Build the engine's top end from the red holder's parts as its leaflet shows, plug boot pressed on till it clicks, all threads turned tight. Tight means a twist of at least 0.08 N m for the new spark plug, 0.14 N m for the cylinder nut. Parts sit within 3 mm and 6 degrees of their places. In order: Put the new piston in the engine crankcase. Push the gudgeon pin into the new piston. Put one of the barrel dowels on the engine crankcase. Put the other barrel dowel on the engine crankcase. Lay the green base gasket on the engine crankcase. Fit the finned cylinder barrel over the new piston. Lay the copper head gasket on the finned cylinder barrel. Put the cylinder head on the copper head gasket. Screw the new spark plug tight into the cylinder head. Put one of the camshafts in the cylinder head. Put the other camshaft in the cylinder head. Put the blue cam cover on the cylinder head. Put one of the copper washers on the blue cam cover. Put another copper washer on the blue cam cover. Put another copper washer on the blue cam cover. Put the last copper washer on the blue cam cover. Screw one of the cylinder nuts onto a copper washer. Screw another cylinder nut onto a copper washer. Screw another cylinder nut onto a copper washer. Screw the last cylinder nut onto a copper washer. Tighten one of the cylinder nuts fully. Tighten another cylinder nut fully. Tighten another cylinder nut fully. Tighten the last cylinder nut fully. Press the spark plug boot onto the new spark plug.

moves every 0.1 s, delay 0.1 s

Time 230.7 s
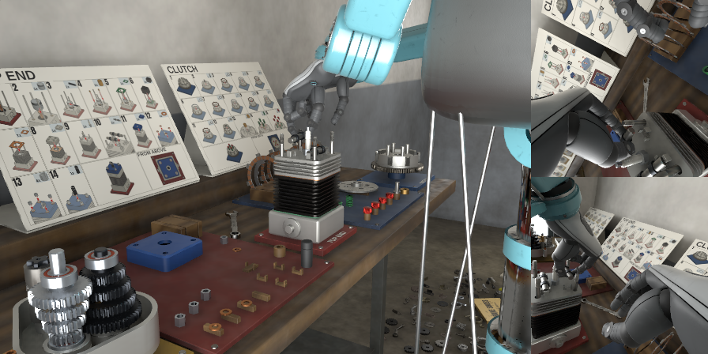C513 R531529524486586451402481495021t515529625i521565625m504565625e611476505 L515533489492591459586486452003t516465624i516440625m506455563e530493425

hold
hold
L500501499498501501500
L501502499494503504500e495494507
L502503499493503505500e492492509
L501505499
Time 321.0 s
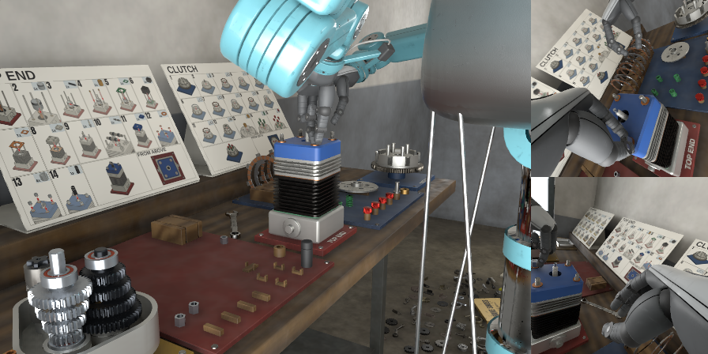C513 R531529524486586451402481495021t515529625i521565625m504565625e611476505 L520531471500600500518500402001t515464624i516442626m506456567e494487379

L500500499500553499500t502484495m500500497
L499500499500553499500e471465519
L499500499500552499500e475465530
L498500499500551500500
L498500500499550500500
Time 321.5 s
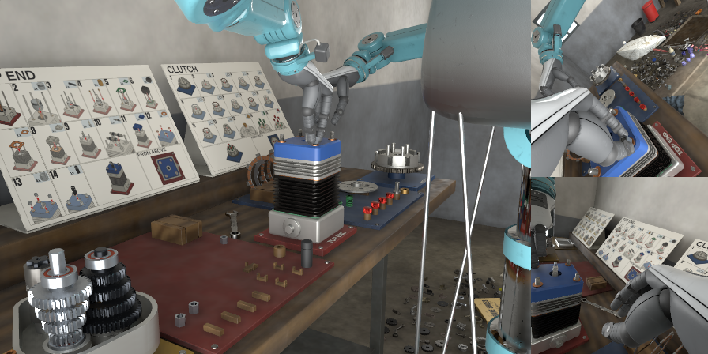C513 R531529524486586451402481495021t515529625i521565625m504565625e611476505 L520531471500600500429500430000t515464624i516442626m506456564e480470390

L499500500499551500500
L499500500500553500500e509496547
L499500500500554500500
L499500501500554500500
L499500501500554500500
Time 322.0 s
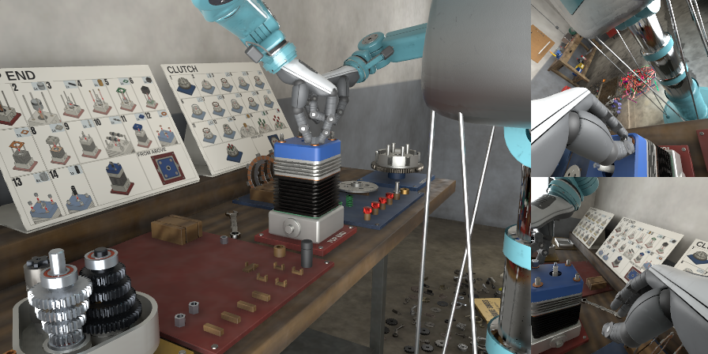C513 R531529524486586451402482495021t515529625i521565625m504565625e610476504 L520531471501600500402500520000t515464624i516442626m506456564e486468414

L500500500500553501500
L500500501500553501500
L500500501500553501500e518489532
L500500501500538500500
L500500501500516500500
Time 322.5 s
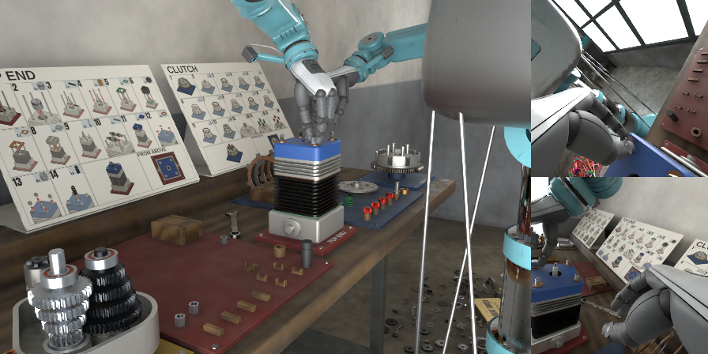C513 R531529524486586451402481495021t515529625i521565625m504565625e611476505 L520531471500600500461500592000t515464624i516442626m506456564e495464432

hold
hold
L500500500500498500500t501486495i503516494m500499499
L500500500500495500500t500494498i501508498
L499500500501488500500t500501500i500499500m500501500
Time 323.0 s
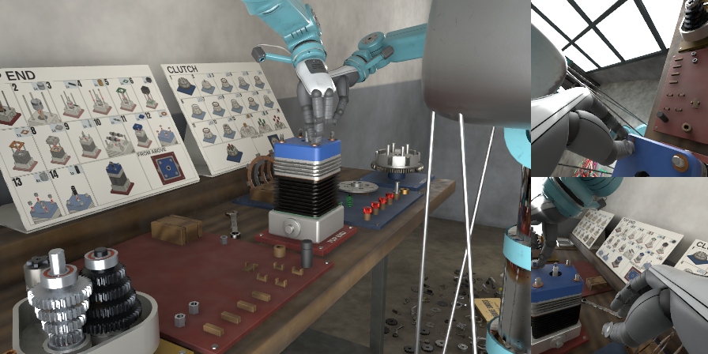C513 R531529524486586451402481495021t515529625i521565625m504565625e611476505 L520531471500600499466501594001t515464624i516442626m506455563e495464432

L499500500501480500500m500501501
L500500500500468500500t501502500i500499500
L501501500500456500500t501502500i500499500
L500501500500451500500t501504500i500497500e481506466
L499500500500450500500t500507500i499493499m500501504
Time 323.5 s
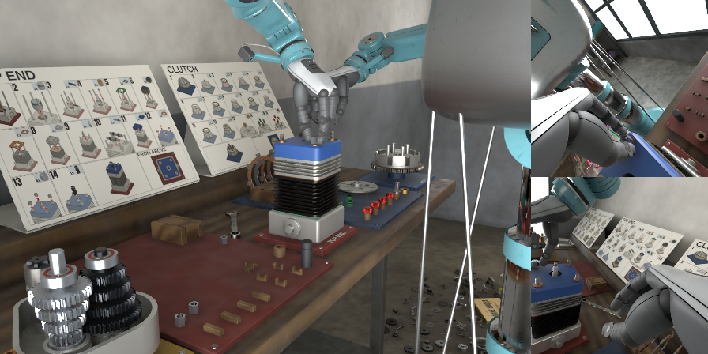C513 R531529524486586451402481495021t515529625i521565625m504565625e611476505 L520532471500600500420500561005t515467625i516439626m507456564e489467421

L499500499500450500500t500505500m500500504
L500500499500450499500i500497499m500500504
L500500499500450499500m500502504
L500500499500450500500i500501500m500502504e488499456
L501500499500451500500m500501504
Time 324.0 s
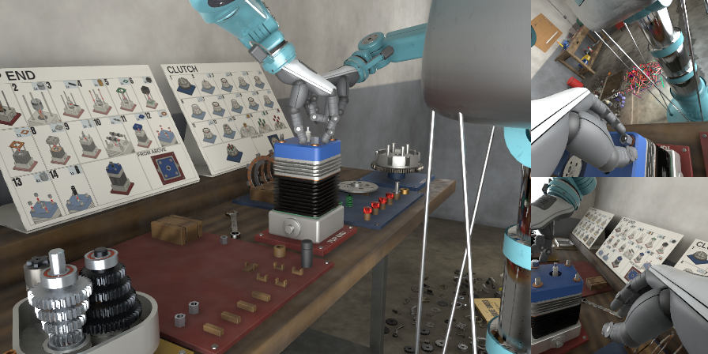C513 R531529524486586451402481495021t515529625i521565625m504565625e611476505 L519532471500600499404500472012t515473624i515433625m507457570e481469398

L501500500501452500500t500499500
L502500500501451499500e507515465
L502500500500450499500m500499502e518528468
L500500499500449500500
L500500500500449500500
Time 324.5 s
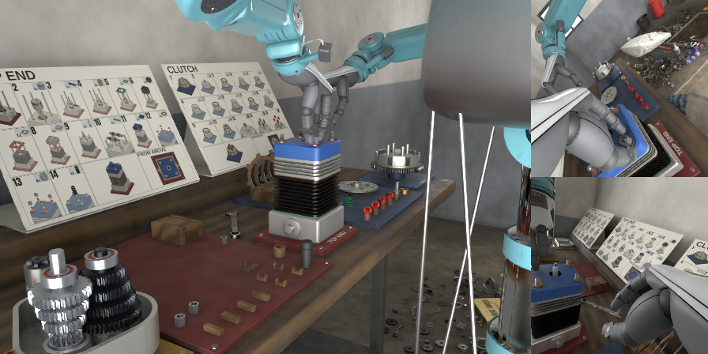C513 R531529524486586451402482495021t515529625i521565625m504565625e611476505 L520532470500600499463499407012t515472624i515434625m507457573e486477381

L500500501500449500500
L500501501500449501500
L500501501500449501500
L500501500499449501500
L500501500499449500500
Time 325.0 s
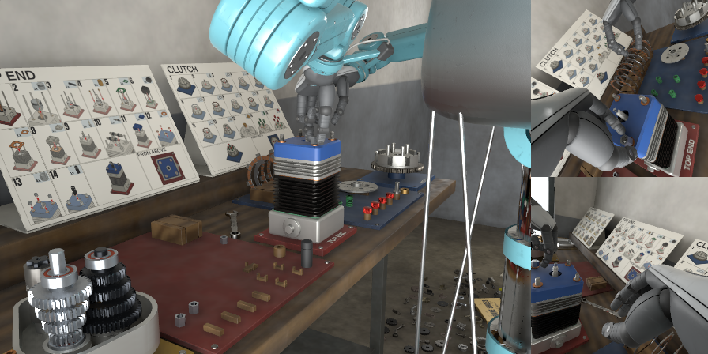C513 R531529524486586451402481495021t515529625i521565625m504565625e611476505 L520531471501600501553500415012t515472624i515434625m507457574e506496384

L501501500499449500500
L501501500498449501500e546515537
L501501500498451501500
L502501500499468500500e533505525
L502501499499488500500
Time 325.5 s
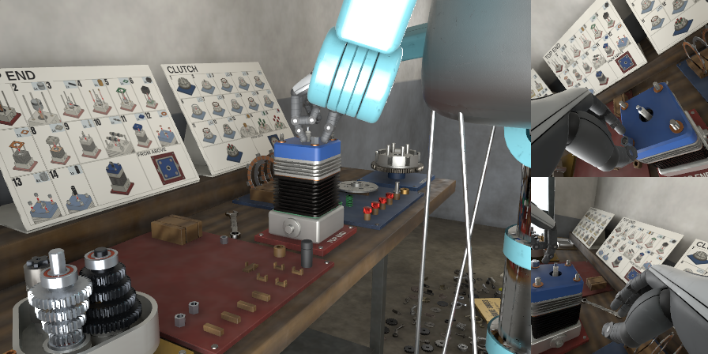C513 R531529524486586451402481495021t515529625i521565625m504565625e610476505 L519531471500600501599500489012t515472624i515434625m507457574e529503400

L501500499
L501500500499500500500
hold
Lt500498500i500502500
L500500500500503500500t499495500i500505500
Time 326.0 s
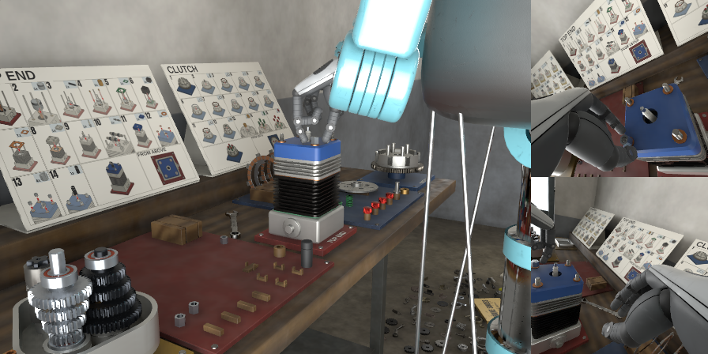C513 R531529524486586451402481495021t515529625i521565625m504565625e611476505 L520531471500600500600500494012t515472624i515434625m507457574e530503401

L500500499500506500500i500505500
Lt500495500i501506500
L500500500500502500500t500495500i500506500
Lt500495500i500505500
Lt500499500i500502500
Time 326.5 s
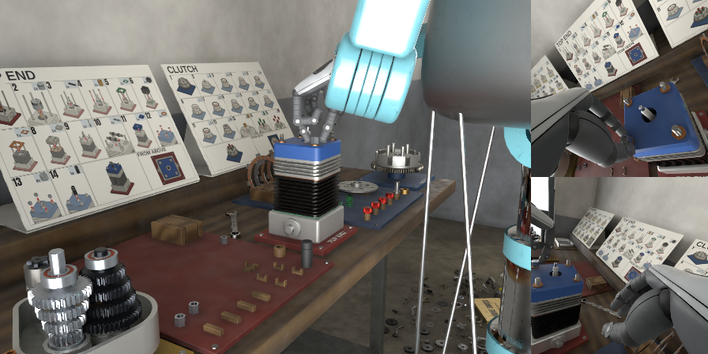C513 R531529524486586451402481495021t515529625i521565625m504565625e611476505 L520531471500600500599500488002t515466625i515440626m507457574e528503399

L500500500500503500500t501494498i501507498m500500499
L500501500500508500500t501488496i502513495m500500497
L500501500500516500500t502484494i503516493
L500500500500525500500m500500497
L500500500500537500500t502484494i503516494m500500497
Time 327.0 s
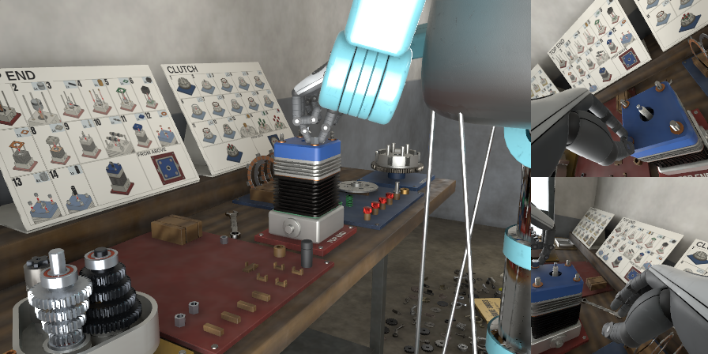C513 R531529524486586451402481495021t515529625i521565625m504565625e611476505 L520532471500600500596500471000t515464624i516442625m507457571e523503394

L500500500500547500500m500500497e456485469
L500500500500552499500m500500497
L500500500500553499500
L500500500500553499500m500500497
L500500499500553499500
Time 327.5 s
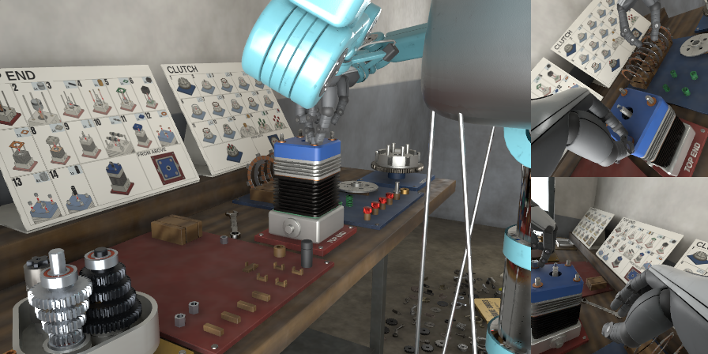C513 R531529524486586451402481495021t515529625i521565625m504565625e611476505 L520532471500600499537500407000t515464624i516441626m507457567e499490380

L500500499500553499500
L500500499500553499500t502485495m500499497
L500500500500551499500e469462521
L500500500500549499500e474463530
L499500500499549499500
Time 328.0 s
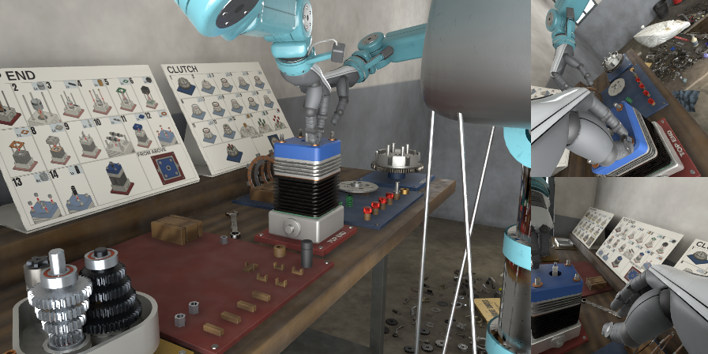C513 R531529524486586451402482495021t515529625i521565625m504565625e610476505 L520532471499600500444500417000t515464624i516441626m507456563e481471387

L499500500499550500500
L500500500500552499500
L500500500500553499500
L500500500500554500500
L500500500500554501500
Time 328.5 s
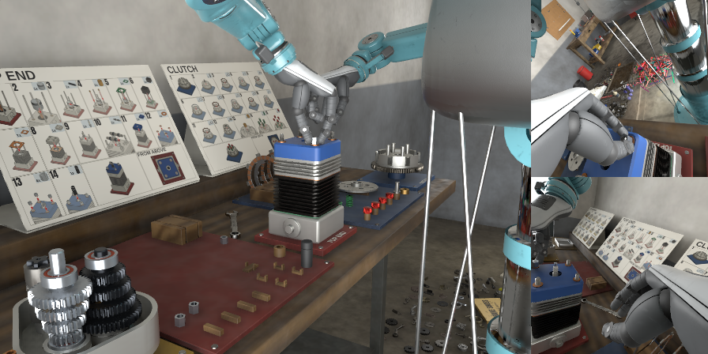C513 R531529524486586451402482495021t515529625i521565625m504565625e610476504 L519532471501600500400501497000t515463624i516441626m507456563e484469409

L500500500500554501500e518492547
L500500500500554500500
L500500500500553500500
L500500500500553501500
L500500500500539501500
